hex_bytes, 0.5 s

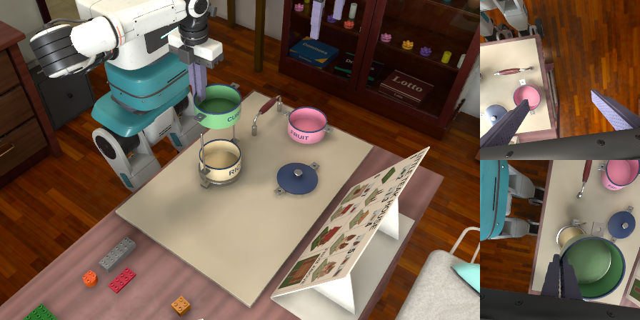R -106 732 916, 0 100 0, 83 0 -56, 4. L 258 708 1220, 0 100 0, 60 0 80, 128. Camera 1010, 0 73 68, 100 0 0

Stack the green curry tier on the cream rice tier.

8547A780A7FD7FD7F0FFF8007FF800800800800000
